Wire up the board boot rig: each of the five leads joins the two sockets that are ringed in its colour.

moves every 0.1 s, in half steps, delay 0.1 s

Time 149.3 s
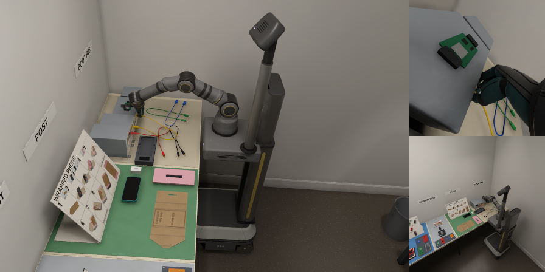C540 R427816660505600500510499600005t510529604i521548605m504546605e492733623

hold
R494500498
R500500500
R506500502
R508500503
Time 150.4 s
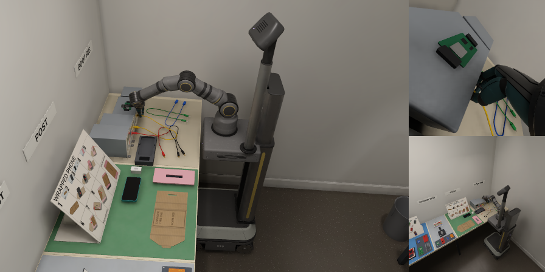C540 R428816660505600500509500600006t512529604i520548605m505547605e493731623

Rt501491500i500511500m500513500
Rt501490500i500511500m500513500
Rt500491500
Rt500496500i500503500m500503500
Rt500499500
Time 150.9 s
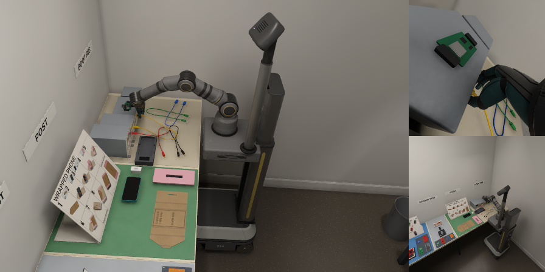C540 R428817660505600500509499600029t513518604i520560605m505560605e494731623

R502496501
R507484500
R514468500501500503500
R529456499500500507500
R540450500501500513500
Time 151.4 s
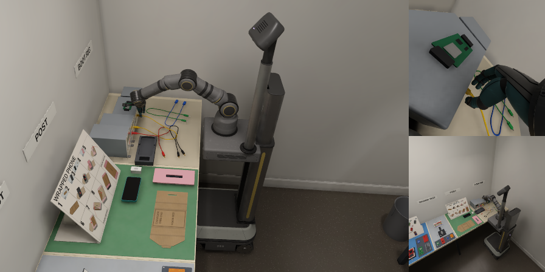C540 R431811660502600500509499600029t513519604i520560605m505560605e497727623

R542456501500500514500
R535464501501500513500
R522478502
hold
hold
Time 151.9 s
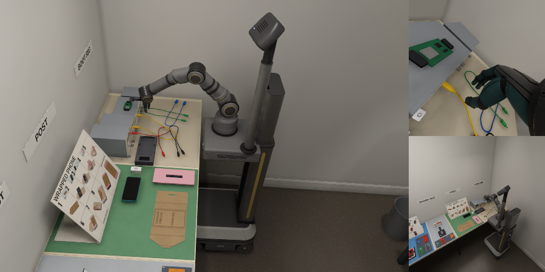C540 R437805660495600501509499600029t513519604i520560605m505560605e505717621

R500500500500500500500
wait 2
R505476503490494501500
R512450507477488502500
R523416512463480503500
R531398515453472499500
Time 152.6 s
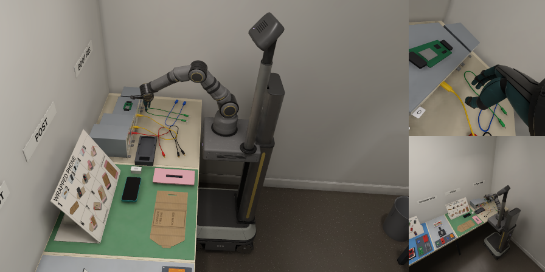C540 R438800660494600493505507600029t513519604i520560605m505560605e511712625

R535398515455458496500
R536416514464442494500
R536450511477430495500
R533478507490424496500
R532494506498422496500
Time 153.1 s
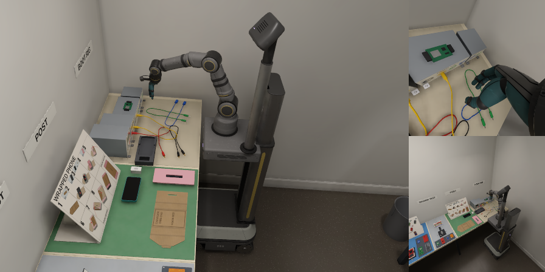C540 R447782662509594467463534586029t513519604i520560605m505560605e526704632

R533500504501422498500
R533500507501422498500
R535500505501422498500
R533500504501422498500
R533500504501422498500
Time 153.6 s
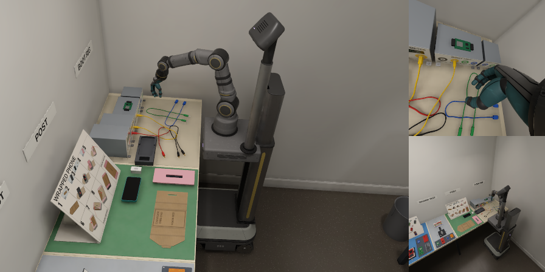C540 R454782664525594477424534556029t513519604i520560605m505560605e532702633

R533500504501422498500
R535500505500420500500
R536500504500420500500
R536500504502422501500
R536500504503422499500
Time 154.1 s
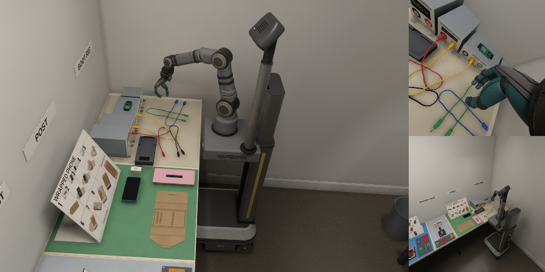C540 R463782665534594498406534498029t513519604i520560605m505560605e536701634

R536500504503422499500
R536500504500420500500
R536500504500422500500
R537500505500422500500
R537502505502422501500
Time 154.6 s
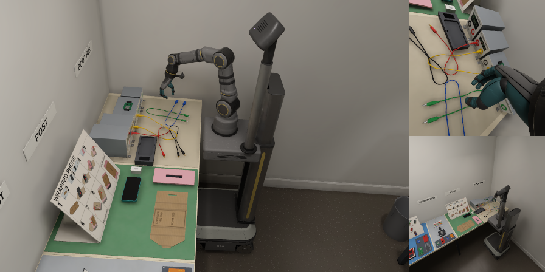C540 R470782666529594517420534450029t513519604i520560605m505560605e537701634

R539514506498422503500
R541534507493424507500
R541578509481434512500
R540616511470444517500
R536634511464456515500
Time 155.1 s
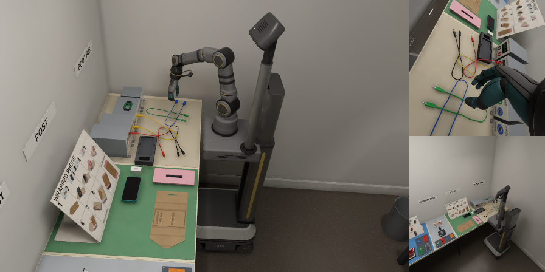C540 R479791668512597523458525413029t513519604i520560605m505560605e534703640

R530628509464466515500
R524604508470476510500
R517576506479482508500
R510544504488490504500e486526541
hold
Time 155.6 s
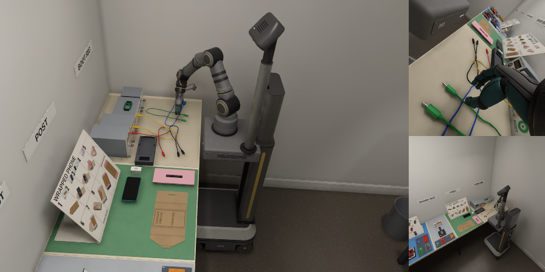C540 R484816669500600500478500402029t513519604i520560605m505560605e524712655

hold
hold
hold
R508516498
R517534496501500498500
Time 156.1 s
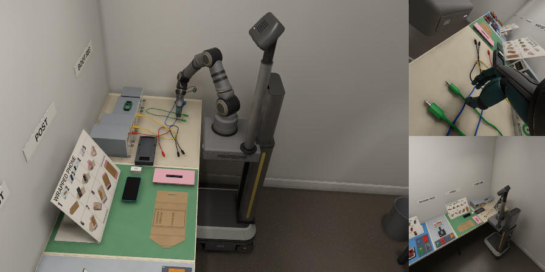C540 R485817669500600500479500402029t513519604i520560605m505560605e524713656

R520546494
R519544496
R511538497
R506530499
R500520500
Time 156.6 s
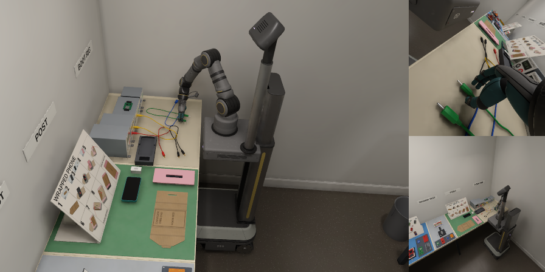C540 R488826668500600500479500402029t513519604i520560605m505560605e522716660

hold
R500502500
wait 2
Rt500505500i500495500m500495500
hold
Rm500495500
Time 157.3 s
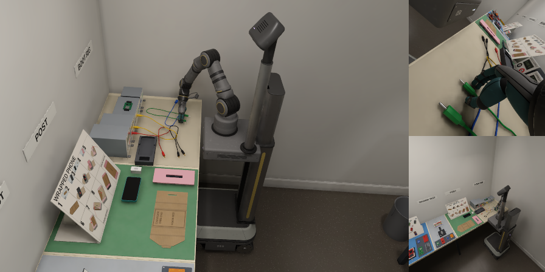C540 R488827668500600500479500402025t513520604i520558605m505557605e522717661

Rt500504500i500495500m500495500
Rt500504500i500495500m500495500
Ri500495500m500495500
Rt500504500i500494500m500495500
Rt500504500i500494500m500495500
